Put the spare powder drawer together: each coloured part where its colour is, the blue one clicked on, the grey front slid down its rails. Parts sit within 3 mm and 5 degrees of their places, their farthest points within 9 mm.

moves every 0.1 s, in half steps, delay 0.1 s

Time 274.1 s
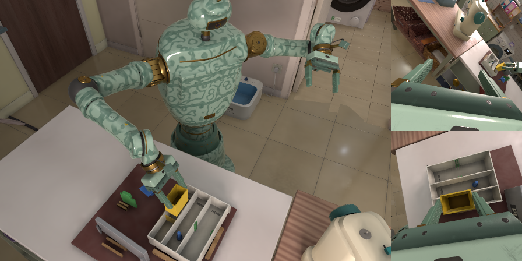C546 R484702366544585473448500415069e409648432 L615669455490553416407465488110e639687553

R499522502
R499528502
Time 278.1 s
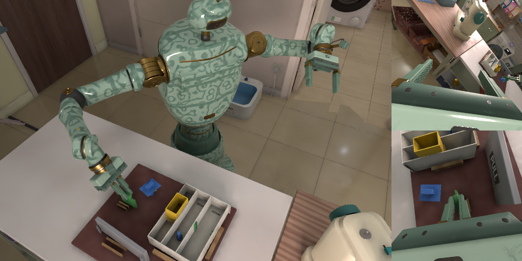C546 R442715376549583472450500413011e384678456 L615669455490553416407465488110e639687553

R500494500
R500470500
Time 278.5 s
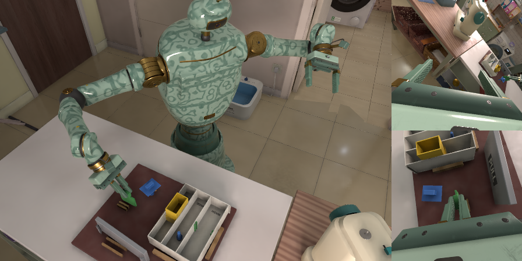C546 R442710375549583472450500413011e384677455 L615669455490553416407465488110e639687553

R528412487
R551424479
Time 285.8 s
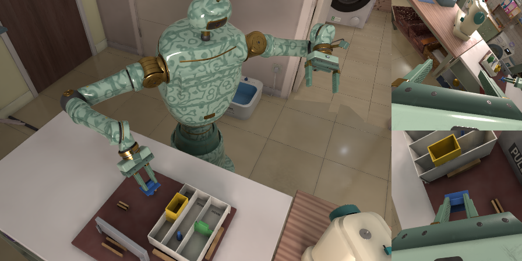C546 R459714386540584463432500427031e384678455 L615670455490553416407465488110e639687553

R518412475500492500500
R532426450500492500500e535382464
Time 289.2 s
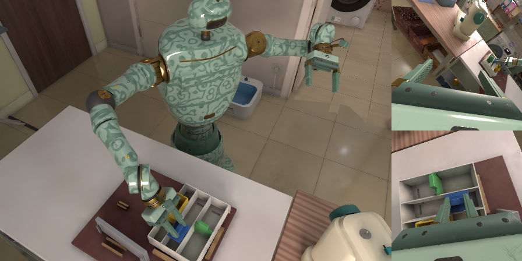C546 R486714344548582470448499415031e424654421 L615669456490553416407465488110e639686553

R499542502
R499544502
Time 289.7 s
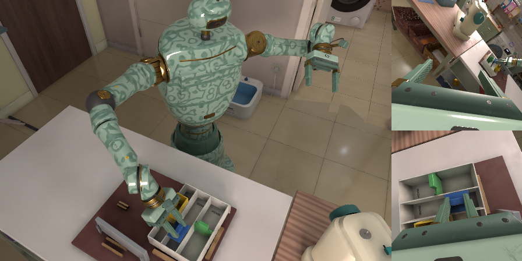C546 R486714344549582469448499415031e423655421 L615669456490553416407465488110e639687553

R499516502
R499504502
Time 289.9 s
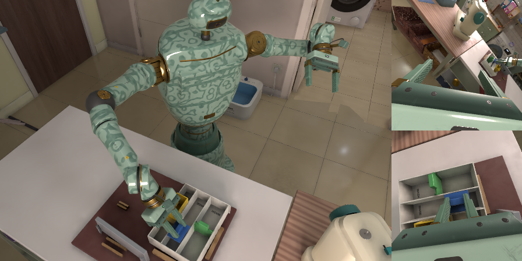C546 R486714344549582469448499415031e423654421 L615669456490553416407465488110e639687553

R499494502
R501490503
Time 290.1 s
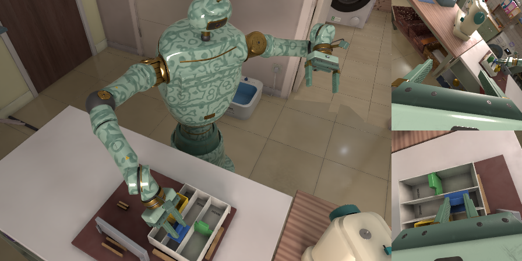C546 R486714344548583471448500415031e423654421 L615670455490553416407465488110e639687553

R501486503
hold
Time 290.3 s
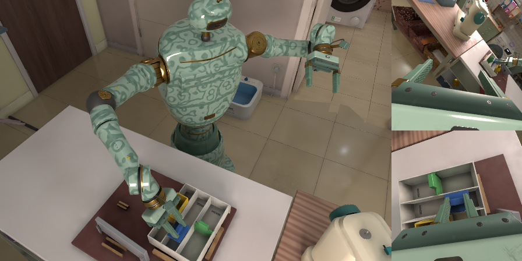C546 R486714344547584471448500415031e424653421 L615669455490553416407465488110e639687553

hold
hold
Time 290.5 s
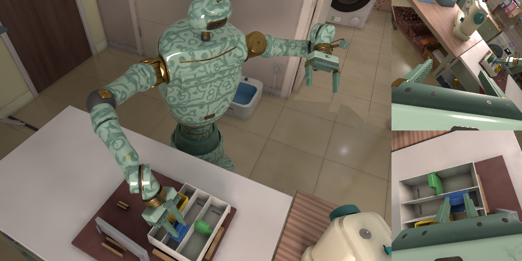C546 R486713344547584471448499415031e424653421 L615669455490553416407465488110e639686553

R499504502
R499510502
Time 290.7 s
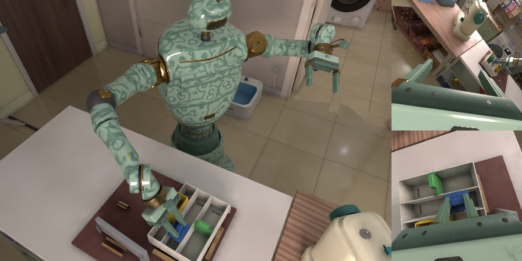C546 R486713344547584471448499415031e424653421 L615669455490553416407465488110e639686553

hold
hold
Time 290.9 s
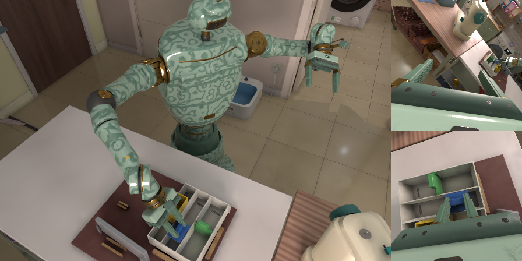C546 R486714344547583471448500415031e424653421 L615669455490553416407465488110e639686553

R501502503
hold
R501502503499500502516
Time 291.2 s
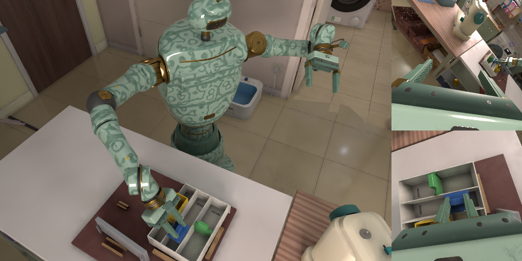C546 R486714344547583471448500415031e424654421 L615669455490553416407465488110e639687553

hold
hold
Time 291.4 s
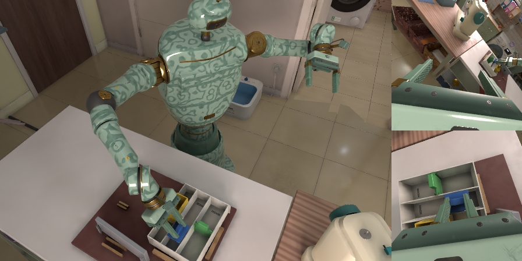C546 R486714344547583471448500415039e424653421 L615669455490553416407465488110e639687553

hold
R499498502
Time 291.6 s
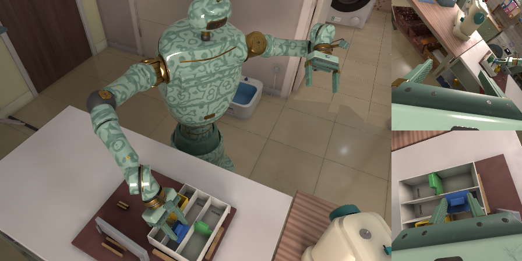C546 R486714345547583471448500415047e424653421 L615669455490553416407465488110e639687553

R497472501500500500500
R494440500
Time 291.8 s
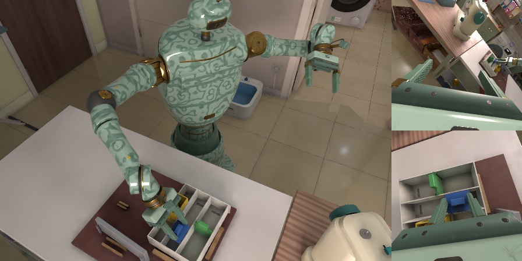C546 R486713345547584471448500415047e424653421 L615670455490553416407465488110e639687553

R473422498
R448422497499502497500
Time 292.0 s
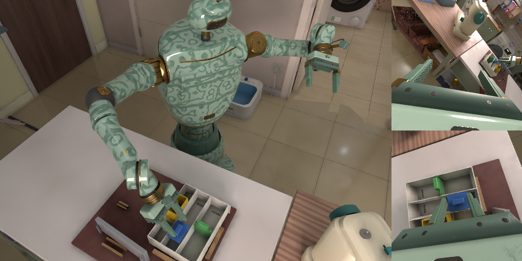C546 R484703344547583471448500415047e423649423 L615669455490553416407465488110e639687553

R421448494
R404478494
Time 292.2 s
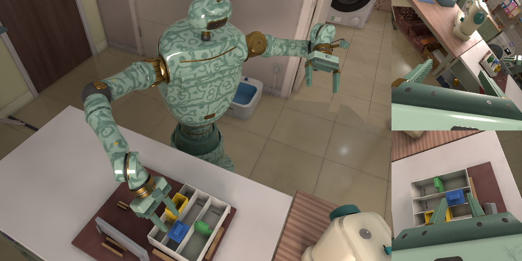C546 R478698344548583470447500415047e421648424 L615669455490553416407465488110e639687553

R398500493501502498500e455522517
R398514493e459526517
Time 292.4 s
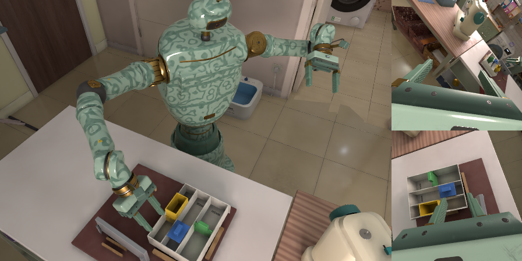C546 R468696343548582470447500415047e416648427 L615669455490553416407465488110e639687553

R398524493500502500500e465530512
R404530494498502499500e470528510
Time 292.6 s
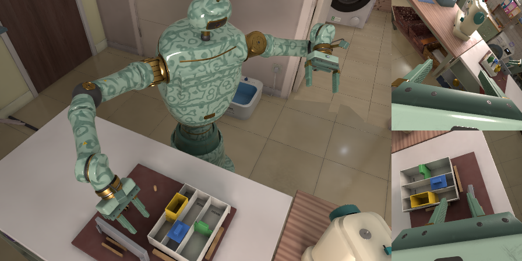C546 R456698342548582470446501416047e412651428 L615669455490553416407465488110e639686553

R425536495
R450538496500502500500
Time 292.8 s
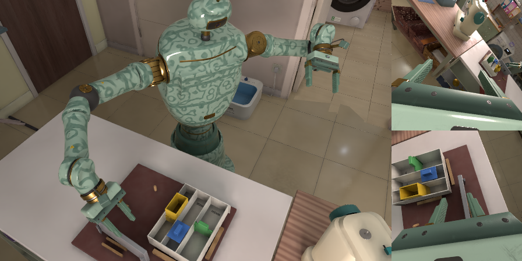C546 R445703341549582469446500416047e407655430 L615669455490553416407465488110e639686553

R475524499
hold
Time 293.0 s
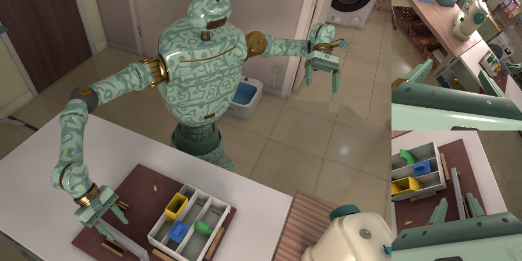C546 R442706341549582469445501416047e407657430 L615669455490553416407465488110e639686553

hold
hold
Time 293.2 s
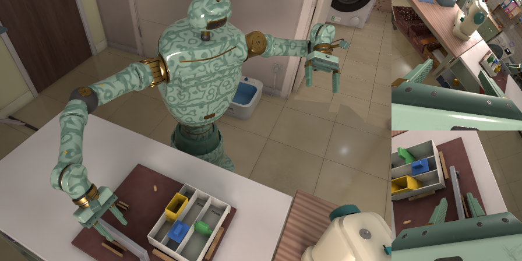C546 R441706341548582469445501416047e407657430 L615669455490553416407465488110e639686553

R500500500
hold
R505510498500500500491
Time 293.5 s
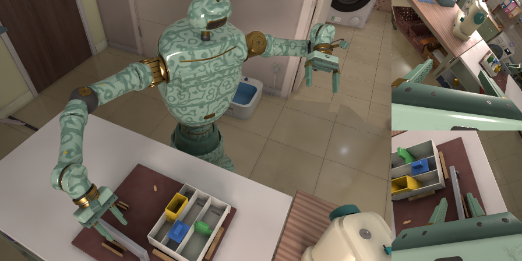C546 R441706341548582469445500416047e407657430 L615669455490553416407465488110e639686553

R511532493
R512542492
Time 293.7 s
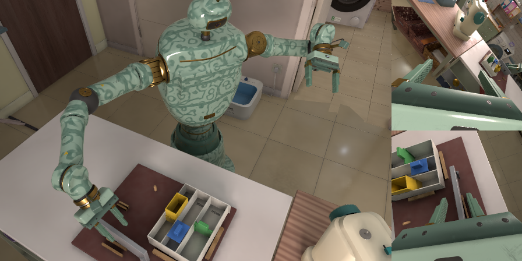C546 R443710340548582469445500416038e408658429 L615669455490553416407465488110e639686553

R509538493
R508524497498500499500
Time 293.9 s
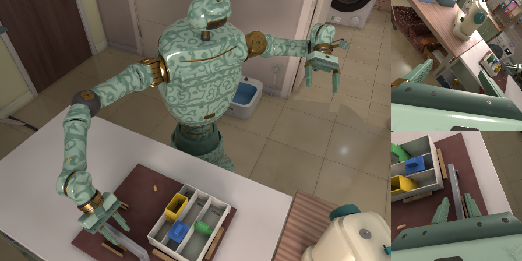C546 R443713339548582469445501416038e409659428 L615670455490553416407465488110e639686553

hold
hold
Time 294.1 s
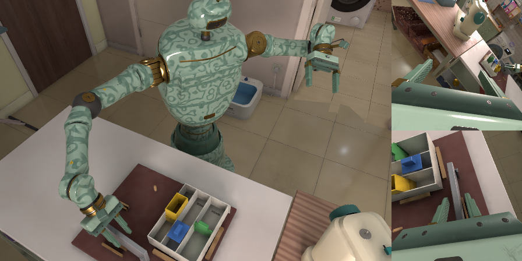C546 R444716339548582468445500416038e409660428 L615669455490553416407465488110e639686553

hold
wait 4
R500498500500500500462
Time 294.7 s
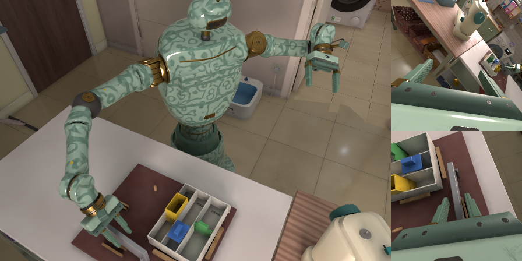C546 R444715339549581468445500416038e409660428 L615669455490553416407465488110e639686553

hold
hold
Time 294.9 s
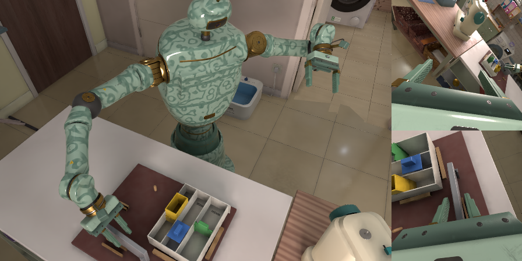C546 R444715339549582468445500416021e409660428 L615669455490553416407465488110e639686553

hold
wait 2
R501484503
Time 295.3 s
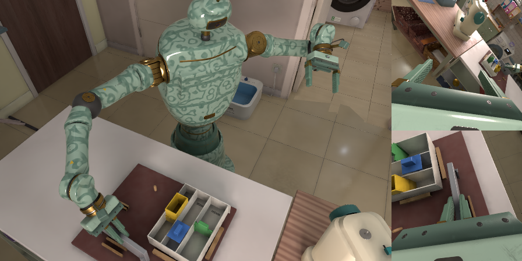C546 R444715339548582468445500416013e409660428 L615669455490553416407465488110e639686553

R501456503
R509432505
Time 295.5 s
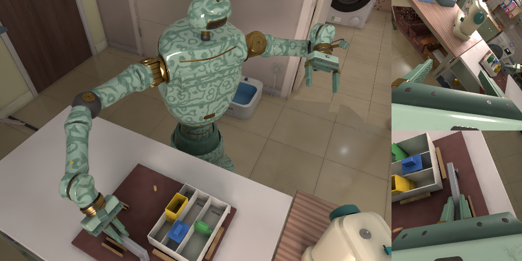C546 R444714339549581468445500416013e409660428 L615670455490553416407465488110e639686553

R523418513
R540422524500498500500
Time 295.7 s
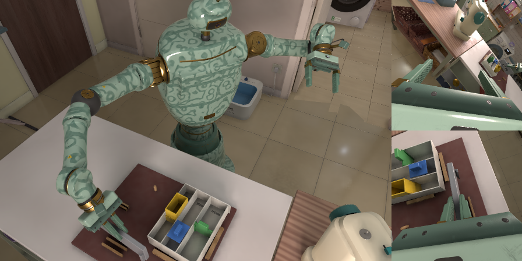C546 R445707339549581468445500416013e409656429 L615669455490553416407465488110e639686553

R557434535e488470519
R571452544e487478517
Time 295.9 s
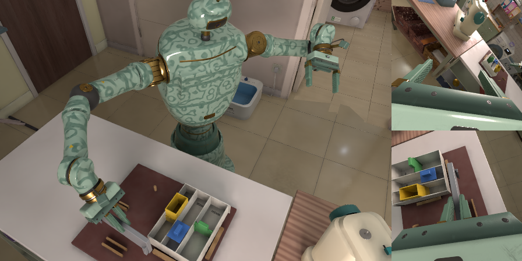C546 R449698342549582468446500416013e409652430 L615669455490553416407465488110e639686553

R580466548e492478514
R584476549501498498500e496484509
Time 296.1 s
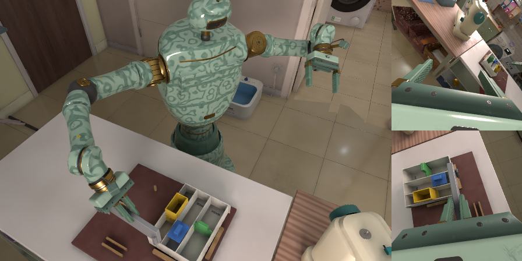C546 R457693346548582469446500416013e407650432 L615669455490553416407465488110e639687553

R585482552
R585488552500498500500
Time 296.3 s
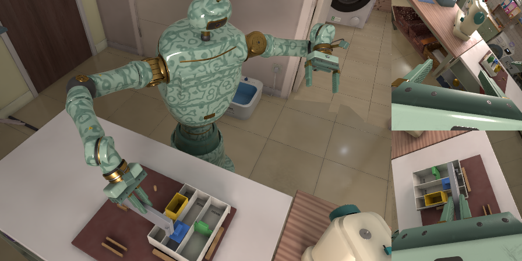C546 R466691352549582469446500416013e407648433 L615669455490553416407465488110e639686553

R585492552500498500500
R584496549
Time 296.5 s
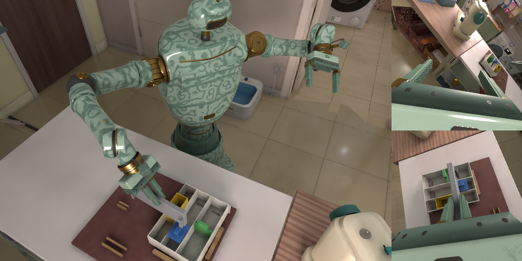C546 R476689357549582469446500416013e407645434 L615669455490553416407465488110e639686553

R584498549501498498500
R585502552
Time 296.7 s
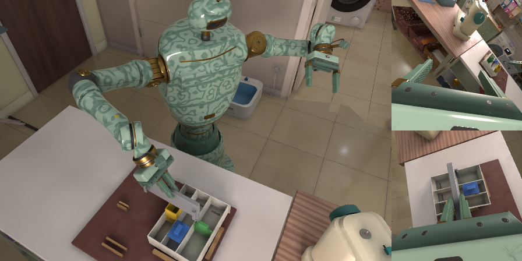C546 R485689363549582469447500415013e410642434 L615670455490553416407465488110e639686553

R583506551500498500500
R580518548e538486484
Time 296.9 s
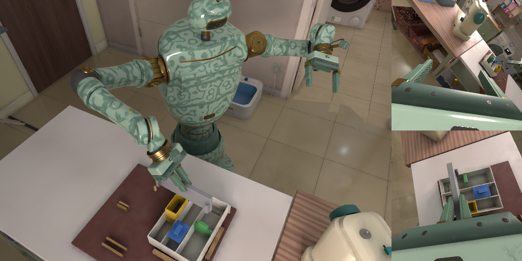C546 R494689368549582470447500415013e413640433 L615669455490553416407465488110e639686553

R575532545501498498500
R559542535501498498500
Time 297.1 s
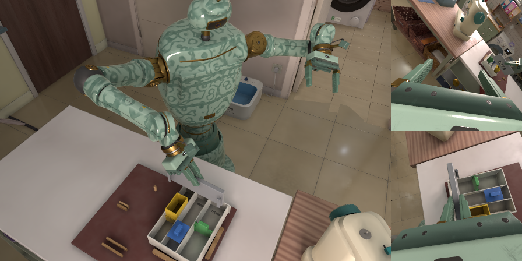C546 R505692375549582470448500415013e420637430 L615670455490553416407465488110e639687553

R533544521
R511534511500498500500
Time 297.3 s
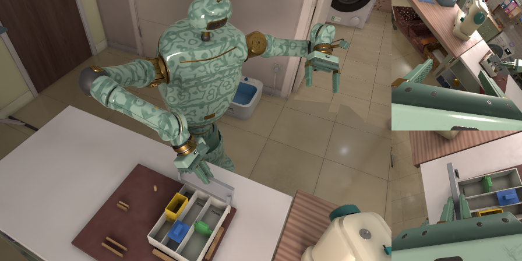C546 R510696377550582471448501414013e421637429 L615670455490553416407465488110e639687553

R500516504
hold
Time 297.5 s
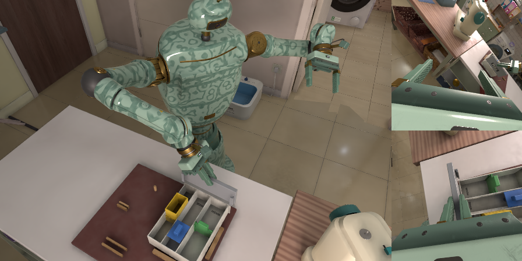C546 R512701379550582471449501414013e423638428 L615669455490553416407465488110e639687553

hold
hold
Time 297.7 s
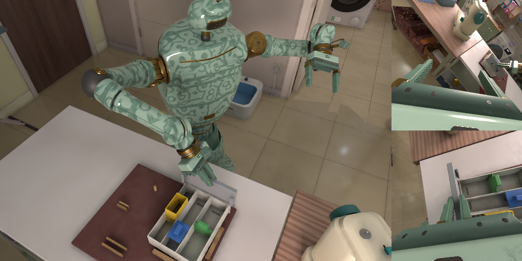C546 R512701379550582471449501414013e423638428 L615669455490553416407465488110e639687553

R498500499500502500500
R499504497
R498508499
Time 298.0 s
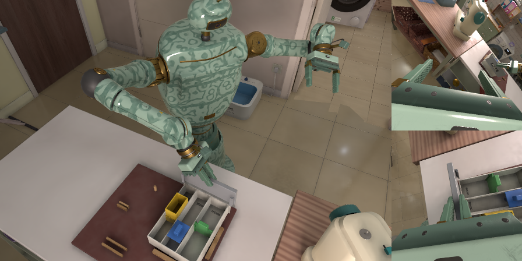C546 R512701378550582471448501414013e423638428 L615669455490553416407465488110e639687553

R498510499
R498512499
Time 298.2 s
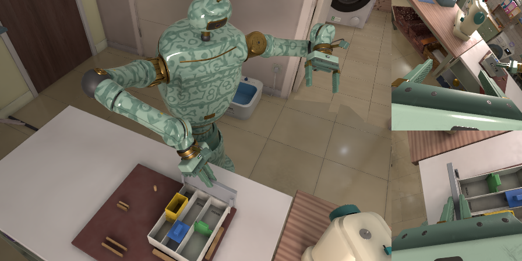C546 R512702378550582471448501414013e423638428 L615670455490553416407465488110e639687553

R498518499
R498530499
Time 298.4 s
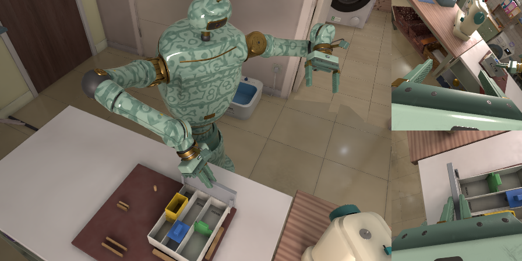C546 R512703378550582470448501414013e423639427 L615669455490553416407465488110e639687553

R498540499
R498548499
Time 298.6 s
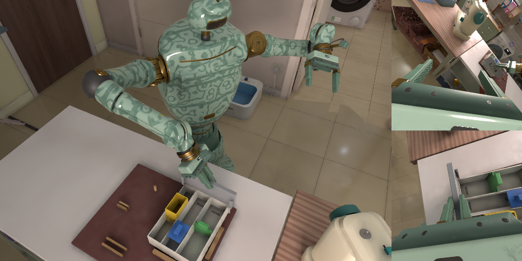C546 R512704378550581470448500414014e423639427 L615669455490553416407465488110e639687553

R496556500
R496554500
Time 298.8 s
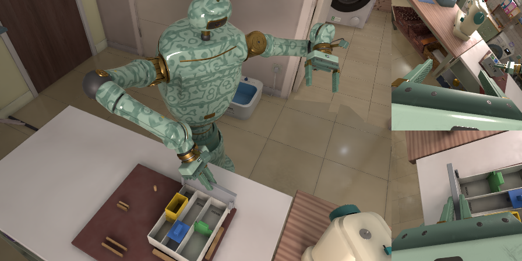C546 R512708378550581469448500414014e424640426 L615669456490553416407465488110e639687553

R497550501
R497544501
